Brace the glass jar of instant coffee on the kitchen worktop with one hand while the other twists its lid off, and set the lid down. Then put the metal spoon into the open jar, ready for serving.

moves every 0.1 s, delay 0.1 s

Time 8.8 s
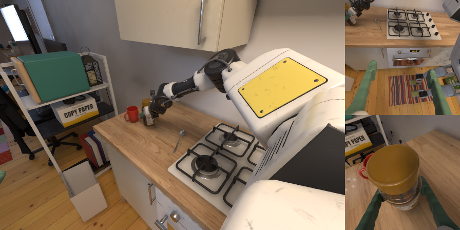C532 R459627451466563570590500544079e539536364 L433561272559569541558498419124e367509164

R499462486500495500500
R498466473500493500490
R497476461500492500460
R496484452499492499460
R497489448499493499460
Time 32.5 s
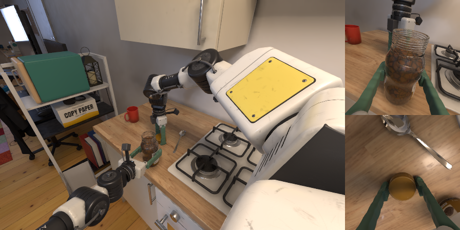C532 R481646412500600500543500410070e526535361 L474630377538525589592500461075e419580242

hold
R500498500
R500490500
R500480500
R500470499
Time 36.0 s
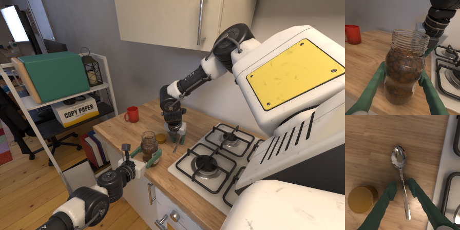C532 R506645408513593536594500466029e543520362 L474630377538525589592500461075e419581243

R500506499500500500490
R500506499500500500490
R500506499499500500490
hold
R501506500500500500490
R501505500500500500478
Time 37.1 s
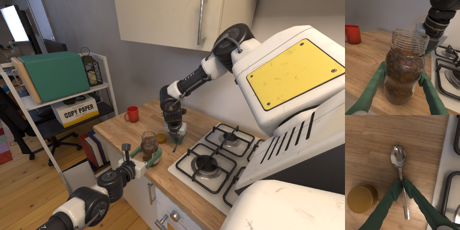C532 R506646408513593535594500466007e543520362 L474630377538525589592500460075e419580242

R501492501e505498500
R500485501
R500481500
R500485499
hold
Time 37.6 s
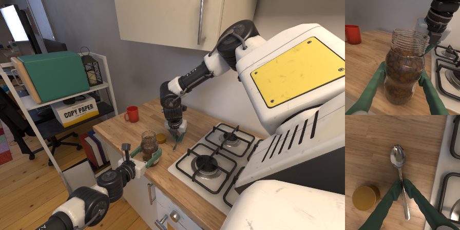C532 R506641408512593535594500466007e546517361 L474630377538525589592500460075e419580242

hold
R500500501
hold
R500494499500501501500 L500500500500500500540
R499486496501503504500 L500500500500500500540
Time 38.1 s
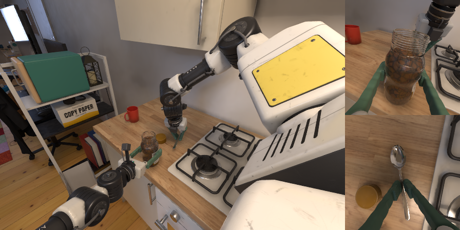C532 R506639408513593535594500466007e546516361 L474630377538525589592500460075e419580242

R497478493501506508500 L500500500500500500540
R496472489500510512500 L500500500500500500540
R494466485499512514500 L500500500500500500528
R493463483499512515500e541490493
R492461481498511514500e540493492 L499497497
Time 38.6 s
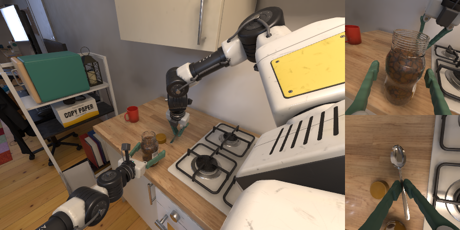C532 R504626403502594535588515454007e560510359 L474630377538525589592500460116e419580242

R490460480497511514500 L498491494
R489460480496511514500 L496486491
R487460481496511515500 L495482490e481484496
R487463481495511514500 L495480487
R487466482494511514500 L494475484
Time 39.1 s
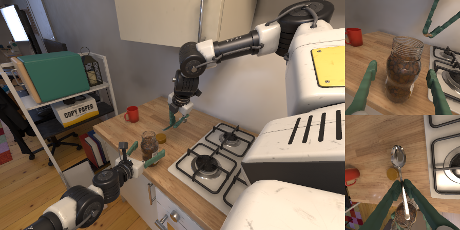C532 R499605393483593532569534437007e579507354 L472625374538525589592500461124e413576241

R486469484493510514500 L492472481500499500500
R484471485493510515500 L491468479500497501500
R484473486493510514500 L492469477500495501500
R484476488493510514500 L492469476501494500500
R483479489493509514500 L493469476501493500500
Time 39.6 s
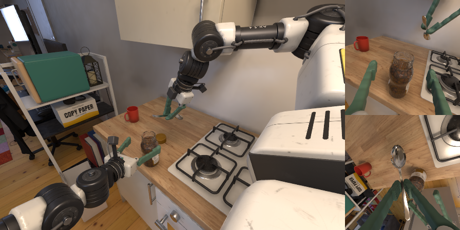C532 R491589384465590526545541421007e590509351 L468610363534525591594501465124e398566235

R483483491492509515500 L492469477501492500500e482482488
R483485492492509515500 L492466482502491498460e487484491
R484487493491508514500e513520501 L493464490503491495460e491488494
R484488494491508514500 L493462496503493493460e494492496
R485491495490508515500 L492460500503494491500e495493496
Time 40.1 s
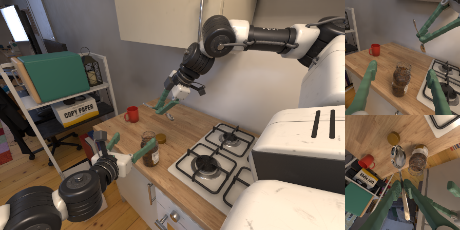C532 R482579379446581521520537409007e597516350 L464592353520521596598499480124e390558229

R485492495490507515500 L492463500503496491460
R486494495490507514500 L495472497502497492460
R486495495490507514500 L497482496501498494460
R487496495490507515500 L498492498501499497460
R488498496490506515500 L499499500501500500465
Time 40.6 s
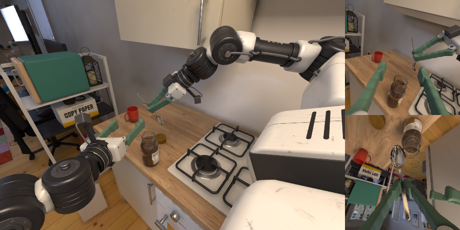C532 R475576377429569516499522402007e603526350 L461575352516515598598485487075e387555227

R490499496489505515500 L500501501500500500500
R491500496490504513500
R492502495492503509500
R493502496495502505500
hold
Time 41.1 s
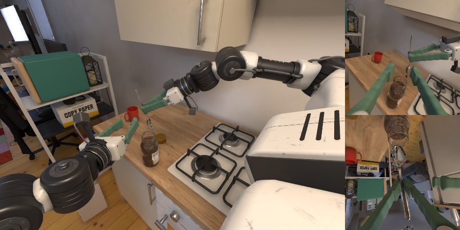C532 R469576374416553512487502401007e608537348 L461575352516515598598485487040e387555226

R499500499500500501500
hold
hold
R500510500 L502500512
R500521500 L504501525
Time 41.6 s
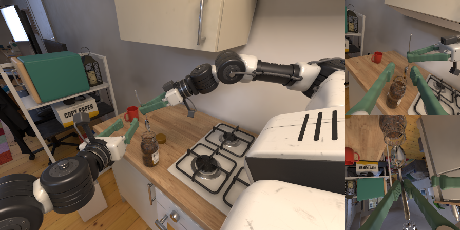C532 R468576374415552512486500401007e608538348 L461575352516514598598485487040e387555226

R501531501 L507503537
R502536501 L508503542
R501535501 L507502538501500500500
R501528500 L505502530
R500515499 L503502522
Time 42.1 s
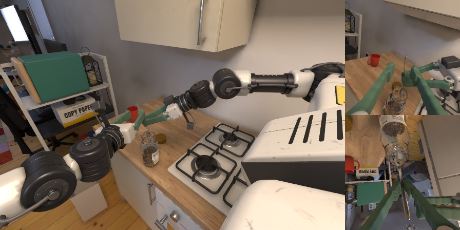C532 R468591374415552512486500401007e608540348 L464576370516514598598485486040e398557236

R500505499 L502501517
L501501509
L501501503
L500500500
L500499500500500500460
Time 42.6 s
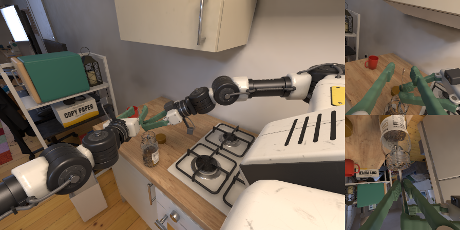C532 R469595374415552512486500401007e607541349 L465577377516514598598485486040e404558241

hold
L500500500
hold
hold
hold
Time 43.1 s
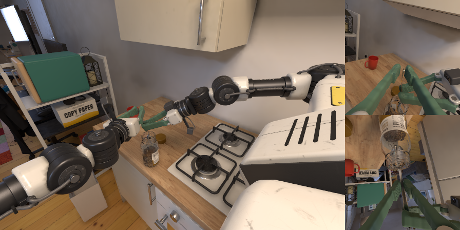C532 R469595374415552512486500401007e608541349 L465577377516514598598485486004e404558241

hold
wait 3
R500500500500500500540
R500500500500500500540
R500500500500500500540
R500500500500500500540
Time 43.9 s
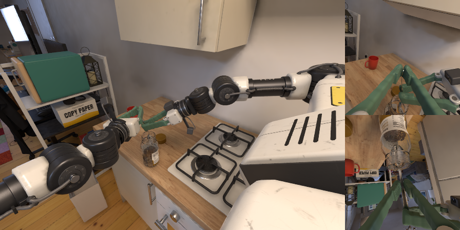C532 R469595374415552512486501401011e608541349 L465577377516514598598485486001e404558241

R500500500500500500540
R500500500500500500540
R500500500500500500540
R500500500500500500540
R500500500500500500540
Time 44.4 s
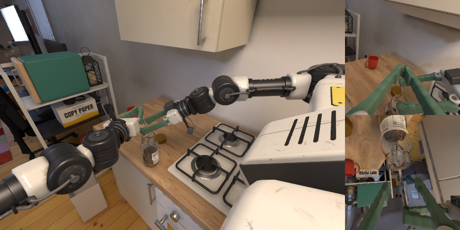C532 R469595374415552512486501401068e608541349 L465577377516514598598485486001e404558241

R500500500500500500540
R500500500500500500528
hold
hold
hold
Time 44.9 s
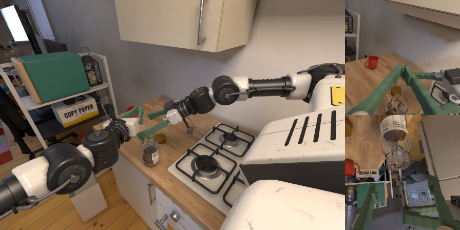C532 R469595374415552512486501401124e608541349 L465577377516514598598485486001e404558241

R500506500500500501500 L500505500
R501518500500500503500 L500513500
R503530500501499505500 L500523500
R505539500501499507500 L501533500
R505542500501499508500e495507504 L501536500e506516501
R502539500501500508500 L501530500
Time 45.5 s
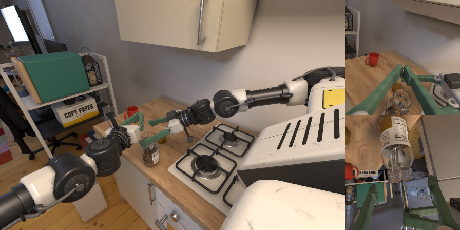C532 R469606374412546511487501401124e608543349 L465586377516514598598485486001e406563241

R499536501501500507500 L500524500
R496533501501499505500 L499520500
R495531501500499504484 L499517500
R496525500500500503500 L500511500
R499518499
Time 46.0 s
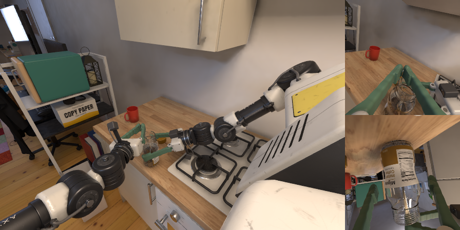C532 R469625374408537510489500401124e594543357 L465599377516514598598484486001e409569241

R500509500
R500503500
hold
R500500500500500500460 L500500500500500501539
R500500500500500500460
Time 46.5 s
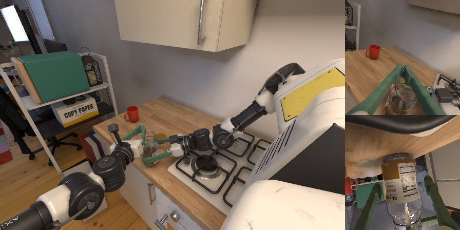C532 R468630374407536511489500401108e589545359 L465600377516514598598484486001e409570241

R500500500500500500460 L500500500
R500500500500500500460
R500500500500500500460
R500500500500500500490
R500500500500500500490
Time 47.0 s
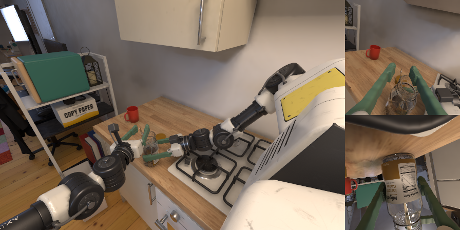C532 R468630374407535511489500401077e589545359 L465600377516514598598485486043e409569241

R500500500500500500490
hold
hold
hold
hold
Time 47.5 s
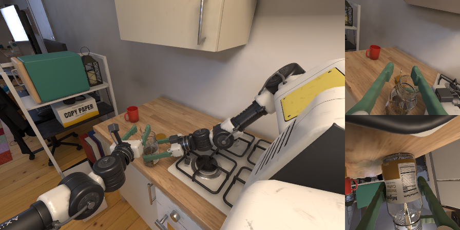C532 R468630374407535511489500401077e589545359 L465600377516514598598485486045e409569241

hold
hold
hold
hold
hold
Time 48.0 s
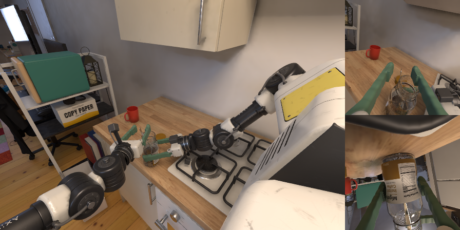C532 R468630374407535511489500401077e589545359 L465600377516514598598485486045e409569241

hold
hold
hold
hold
hold
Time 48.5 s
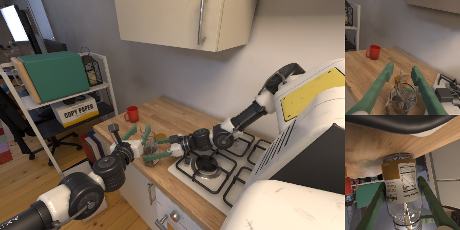C532 R468630374407535511489500401077e589545359 L465600377516514598598485486045e409569241

hold
hold
hold
hold
hold
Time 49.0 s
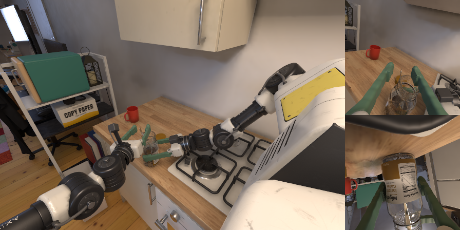C532 R468630374407535511489500401077e589545359 L465600377516514598598485486045e409569241

hold
hold
hold
hold
hold
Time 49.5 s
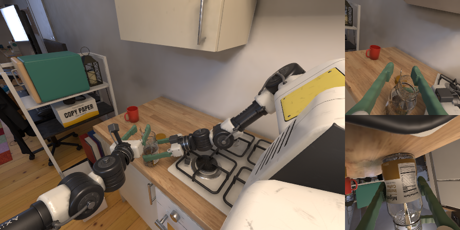C532 R468630374407535511489500401077e589545359 L465600377516514598598485486045e409569241

hold
hold
hold
hold
hold
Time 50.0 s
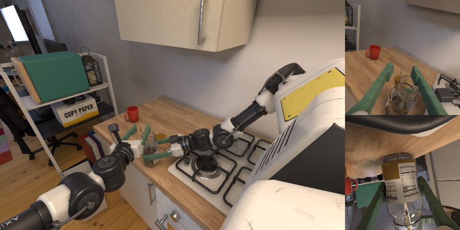C532 R468630374407535511489500401077e589545359 L465600377516514598598485486045e409569241

hold
hold
hold
hold
hold
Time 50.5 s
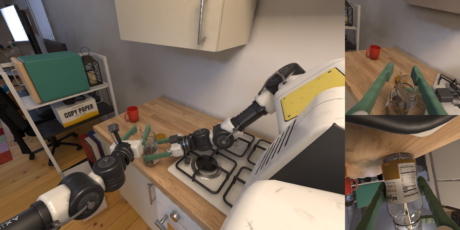C532 R468630374407535511489500401077e589545359 L465600377516514598598485486045e409569241

hold
hold
L499498493
L498494485
L495487478
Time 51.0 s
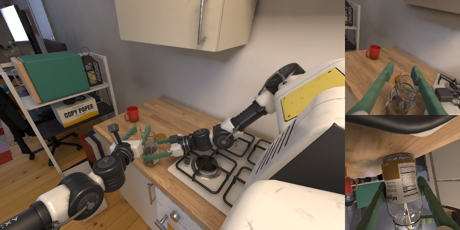C532 R468630374407535511489500401077e589545359 L465599376516514598598485486045e408569240

R500498500 L495479474
R500491500 L495472472
R500481500500501500500 L496468472
R500472500500504500500 L497471476
R500468502500507500500 L497478481
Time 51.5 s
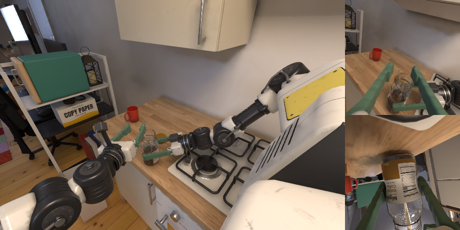C532 R469627374407536511488500401077e592543357 L463588363515514598598485487045e395563232

R499469513500512501500 L498488489
R498473526500515501500 L500496496
R498482540500515500500
R497489550501514500500e488495505 L500500501
R496495554501512500500e481495509
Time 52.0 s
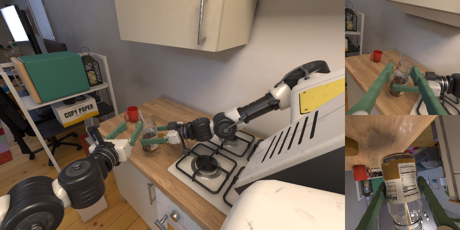C532 R468613384412536531467500406077e598541354 L462582358516514598598485486045e391560230

R495499553500511500500
R495500553500510500500
R495502553501510500500
R494504552501509500500
R493506552500509500500
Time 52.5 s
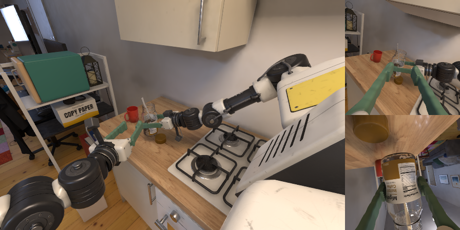C532 R465613413419535547449500414077e586538360 L462582358516514598598485486045e391560230

R492506552500510500500
R492509551500510500500
R491512549501511500500
R490516546501512500500
R491519535501512500500
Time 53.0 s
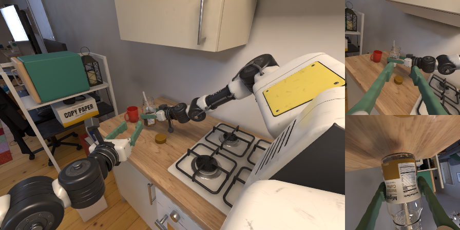C532 R461618440428535560436499423077e566540364 L462582358516514598598485486045e391560230

R495521523500511499500e465514503
R498521511500508499500e473511501
R500519504500505500500
R501512500
hold
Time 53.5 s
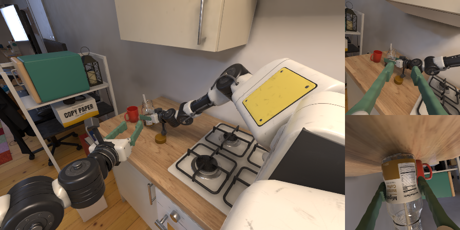C532 R458629452439535571424500435077e551547365 L462582358516514598598485486045e391559230

hold
hold
hold
R501501499500500499540
R501501499500500499540
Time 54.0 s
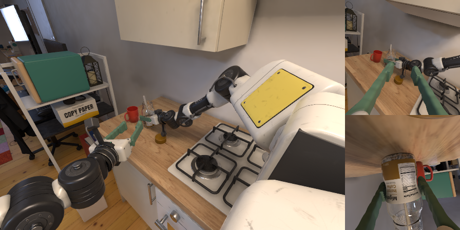C532 R458630452439535571424500435077e550548365 L462582358516514598598485486045e391560230

R501501499500500500540
R501501499500500500540
hold
hold
hold
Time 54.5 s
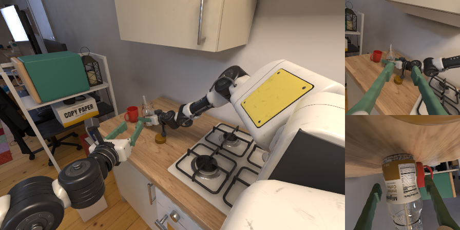C532 R458630452439535571424501435115e550548365 L462582358516514598598485486045e391560230

hold
R501500500
R505497495
R510492488
R515485482
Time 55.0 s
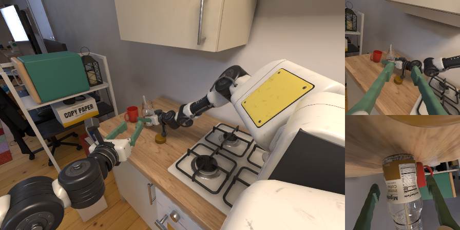C532 R459630451440535571424501435118e551547365 L462582358516514598598485486045e391560230

R519480477
R522475474
R523472473
R520475477
R515482483
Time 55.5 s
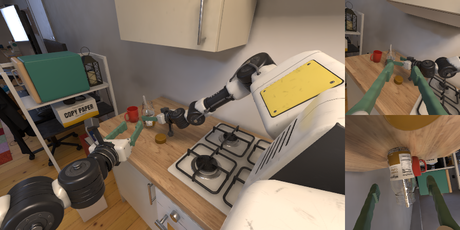C532 R469619439440535572424501435118e569537364 L462582358516514598598485486045e391560230

R508491491
hold
R499500500
hold
hold
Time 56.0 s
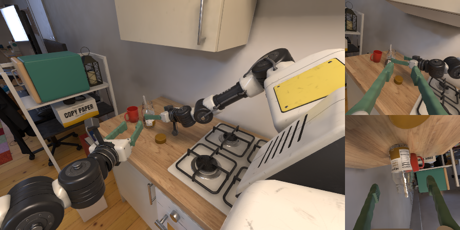C532 R473614434440535571424501435118e577535362 L462582358516514598598485486045e391560230

hold
R500500500
hold
hold
hold
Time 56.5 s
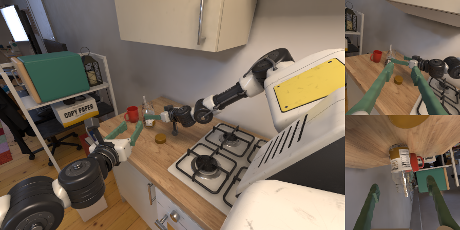C532 R473614434440535571424501435118e576535362 L462582358516514598598485486045e391560230

hold
hold
hold
hold
hold
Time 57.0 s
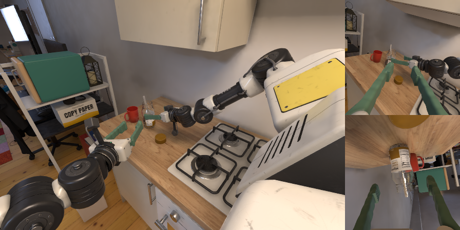C532 R473614434440535571424501435118e576535362 L462582358516514598598485486045e391560230

hold
hold
hold
hold
hold
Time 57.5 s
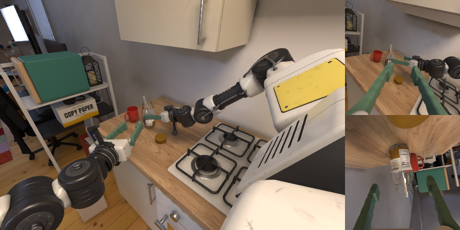C532 R473614434440535571424501435118e576535362 L462582358516514598598485486045e391560230

hold
hold
hold
hold
hold
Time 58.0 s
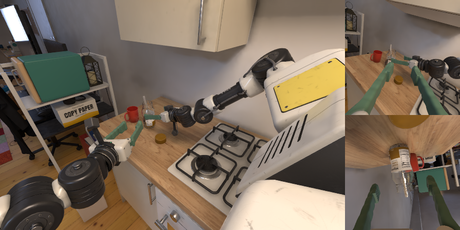C532 R473614434440535571424501435118e576535362 L462582358516514598598485486045e391560230

done
